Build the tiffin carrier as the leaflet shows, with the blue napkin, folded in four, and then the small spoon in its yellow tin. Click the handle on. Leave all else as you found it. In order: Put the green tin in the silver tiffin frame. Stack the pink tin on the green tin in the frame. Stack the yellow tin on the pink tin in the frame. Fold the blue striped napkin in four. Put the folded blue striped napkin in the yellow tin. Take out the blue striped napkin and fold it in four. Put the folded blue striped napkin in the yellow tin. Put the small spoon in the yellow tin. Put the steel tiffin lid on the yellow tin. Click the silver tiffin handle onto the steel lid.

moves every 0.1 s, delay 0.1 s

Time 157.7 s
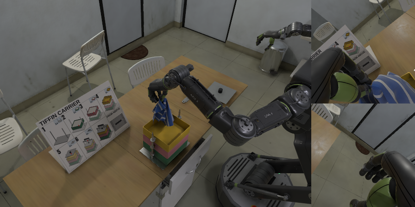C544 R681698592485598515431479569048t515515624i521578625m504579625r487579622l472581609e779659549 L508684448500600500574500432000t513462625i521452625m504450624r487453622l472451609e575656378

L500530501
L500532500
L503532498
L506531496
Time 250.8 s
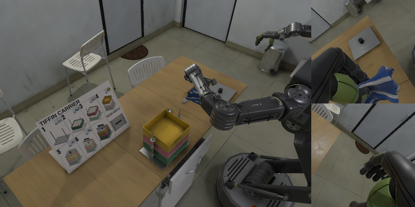C544 R680699591486598515431479569055t515512624i521581626m504582625r487582621l472584610e778661551 L566703482505600495437499422001t514467625i519451625m504451626r488452622l472451609e567656396

L472463472
L468469467
L466475464
L465478464500501500500
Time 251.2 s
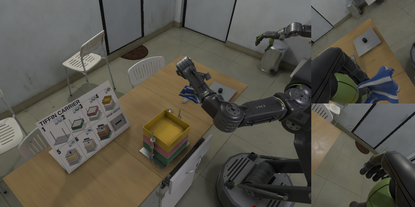C544 R680699590486598515431479569055t515512624i521581626m504582625r487582621l472584610e779661551 L553689468505600496437500422001t514467625i519451625m504451626r488452622l472451609e569654391

L463484463
L462490462e501496499
L462499462499502500500e499496504
L462506462500503500500e497498508
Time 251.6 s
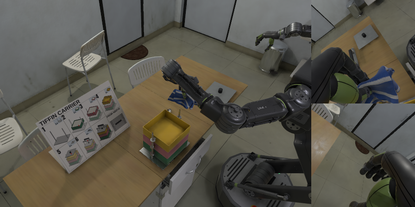C544 R680699590486598515431479569055t515512624i521581626m504582625r487582621l472584610e779661551 L537685452506600496436501423001t514467625i519451625m504451626r488453622l472451609e569653390

L462513462500504501500
L464518464499503501500
L472525471499503500500
L480531479
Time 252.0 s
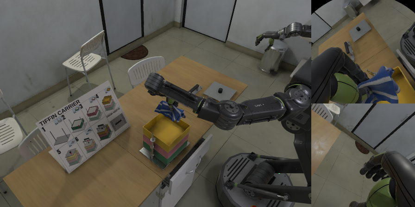C544 R680699590486598515431479569055t515512624i521581626m504582625r487582621l472584610e779661551 L522692437506600496433502426001t514467625i519451625m504451626r488453622l472451609e567655396

L489536489
L497537496499501501500
L500532499
L501524499500500501500
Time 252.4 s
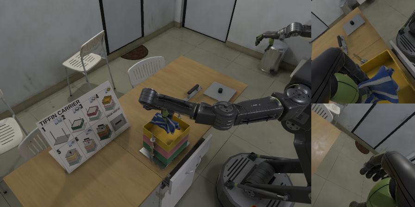C544 R679699590486598515431479569055t515512624i521581626m504582625r487582621l472584610e779661551 L519708435506600496432501427001t514467625i519451625m504451626r488453622l472451609e566660398

L501513500
hold
L501499500
hold
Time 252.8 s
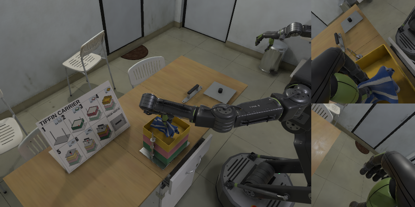C544 R679699590486598515431479569055t515512624i521581626m504582625r487582621l472584610e779661551 L519711435506600496432501427001t514467625i519451625m504451626r488453622l472451609e566662398

hold
hold
hold
L502498500
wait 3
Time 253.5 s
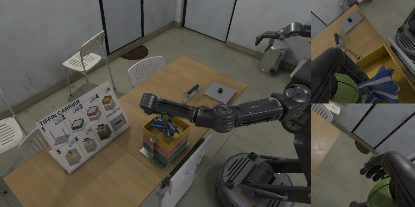C544 R680699590486598515431479569055t515512624i521581626m504582625r487582621l472584610e778661551 L519711435506600496432501427001t514467625i519451625m504451626r488453622l472451609e566662397

L502507501
L503516503e500503498
L504521504e499504499
L504520504500500501500
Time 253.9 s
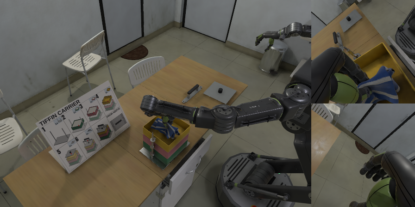C544 R679699590486598515431479569055t515512624i521581626m504582625r487582621l472584610e779661551 L520717436506600496432501427001t514467625i519451625m504451626r488453622l472451609e566663397

L504517503
L502512501
L500509499
L499509498
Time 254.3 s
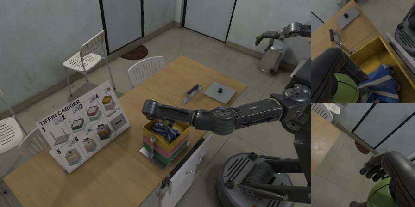C544 R680699590486598515431479569055t515512624i521581626m504582625r487582621l472584610e779661551 L521723437505600495432500427001t514467625i519451625m504451626r488453622l472451609e566665397

L499508497
L498506496
L497505496
L497505496
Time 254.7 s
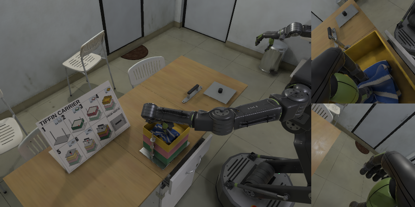C544 R680699590486598515431479569055t515512624i521581626m504582625r487582621l472584610e779661551 L519727435505600496432500427001t514467625i519451625m504451626r488453622l472451609e566667399

L499503497
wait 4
L501500500
hold
hold
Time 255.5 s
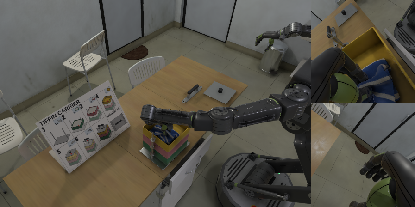C544 R680699590486598515431479569055t515512624i521581626m504582625r487582621l472584610e779661551 L519728435505600496432500427001t514467624i519451625m504451626r488453622l472451609e566667399

L500500499
L501500500t503480494i500510496m501504498r500499500l500499500
Lt502486496i501504498m501501498r500497500l500497500
L502498500t501500499i502487501m500488500r500490500l499488501
L501498500t501504500m500487500r500484501l500485501
Li501485500m500487499r500488500l500489500
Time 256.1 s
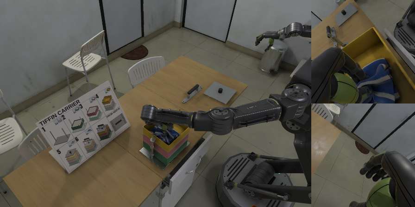C544 R679699590486598515431479569055t515512624i521581626m504582625r487582621l472584610e779661551 L519728435505600495432500427005t515464624i521445626m504445625r488447621l471444610e566667399

Li500493500m500494500r500493500l501494499
Li500498499m500499500
Lr500498500l500498500
L502499500t500503500i500499500m500498500r500497500l500497500
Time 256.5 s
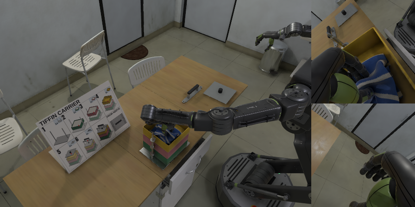C544 R679699590486598515431479569055t515512624i521581626m504582625r487582621l472584610e779661551 L519728435505600495432500427019t515470625i521436625m504436625r488437622l472435609e566667399

L502500500l500497500
L501501500t500502500
hold
L501500500t500503500i500497500m500497500r500497500l500497500
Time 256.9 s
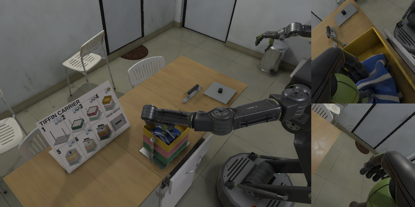C544 R680699590486598515431479569055t515512624i521581626m504582625r487582621l472584610e779661551 L519729435505600495432500427023t515472625i521435626m504434625r488434622l472432609e566668399

Lt500504500
L502500500
hold
Lt500505500i500497500m500496500r500497500l500497500
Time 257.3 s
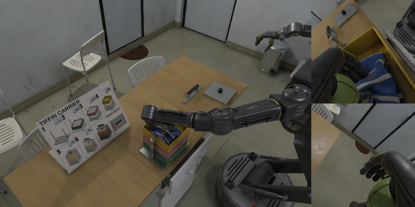C544 R680699590486598515431479569055t515512624i521581626m504582625r487582621l472584610e779661551 L520729435505600496432500427028t515475624i521432626m504432625r488431622l472429609e566668399

L501501499t500505500m500495500
Lt500505500
Lt501504500m500496501r500499500l500499500
Lt501506500i500497500m500495501r500497500l500497500
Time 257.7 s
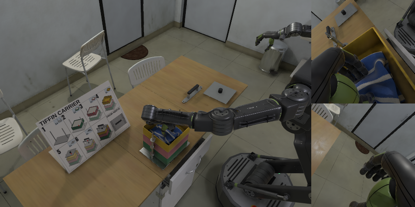C544 R680699590486598515431479569055t515512624i521581626m504582625r487582621l472584610e779661551 L520729435505600496432500427035t515479624i521429626m504428625r488428622l472427609e566668398

L501500500t501506500m500495501
Lm500495501
L501501500t500504500i500498500m500495501r500498500l500498500
Lt500504500i500496500m500493500r500497500l500497500
